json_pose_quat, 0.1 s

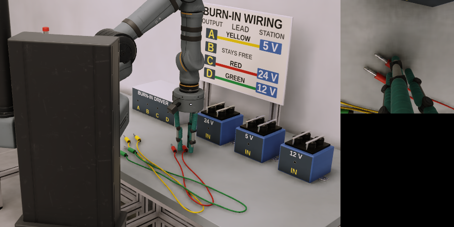R 393 -240 21, 0 0 -100, 22 -97 0, 30. Base. Camera -1165 -373 714, 93 12 -35, 13 -99 3
{"arm": {"position": [0.393, -0.240, 0.021], "rotation": [0.001, 0.994, 0.113, 0.000], "gripper": 0.030}, "base": [0.000, 0.000, 0.000]}

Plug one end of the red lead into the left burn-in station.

{"arm": {"position": [0.393, -0.240, 0.014], "rotation": [0.003, 0.994, 0.112, -0.001]}}
